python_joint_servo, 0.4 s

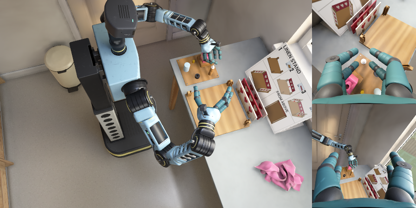R joints 16 52 53 117 -54 89 -132, 347 -335 537, 54 84 -7, 78 -47 41, 112, tips 19 -66 131, 19 66 131, -19 66 131, -19 -66 131. L joints 54 23 -56 92 -122 64 -92, 571 -28 176, 38 -56 -74, -83 -56 0, 24, tips 19 20 131, 19 -20 131, -19 -20 131, -19 20 131. Torso joints 742. Base. Camera -4 -662 1475, 12 34 -93, 95 -31 1
right.servo_j([0.280, 0.904, 0.922, 2.035, -0.950, 1.556, -2.295])
right.gripper.move(0.112)
right.move_thumb(0.019, -0.066, 0.131)
right.move_index(0.019, 0.066, 0.131)
right.move_middle(-0.019, 0.066, 0.131)
right.move_ring(-0.019, -0.066, 0.131)
left.servo_j([0.945, 0.401, -0.977, 1.604, -2.137, 1.115, -1.604])
left.gripper.move(0.024)
left.move_thumb(0.019, 0.020, 0.131)
left.move_index(0.019, -0.020, 0.131)
left.move_middle(-0.019, -0.020, 0.131)
left.move_ring(-0.019, 0.020, 0.131)
torso.move(0.742)
base.move(0.000, 0.000, 0.000)

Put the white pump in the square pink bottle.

left.servo_j([0.930, 0.394, -0.987, 1.581, -2.146, 1.089, -1.618])
